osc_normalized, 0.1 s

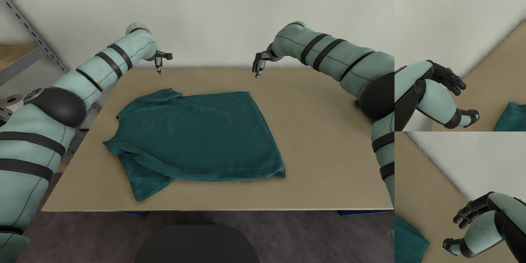R 772 -268 137, 7 0 -100, 100 1 7, 27, tips 13 20 104, 18 59 105, 4 60 105. L 791 171 148, 21 3 -98, -97 -9 -21, 36, tips 13 -15 104, 18 -64 105, 4 -64 105. Base. Head 0 40. Camera 201 0 463, 59 0 -81, 0 -100 0

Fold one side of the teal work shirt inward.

[0.001, 0.004, -0.023, 0.000, 0.000, 0.000, 0.31, 0.000, 0.000, 0.000, 0.000, 0.000, 0.000, 0.000, 0.000, 0.000, -0.001, -0.001, -0.021, 0.000, 0.000, 0.000, 0.11, 0.000, 0.000, 0.000, 0.000, 0.000, 0.000, 0.000, 0.000, 0.000, 0.000, 0.000, 0.000, 0.000, 0.000]
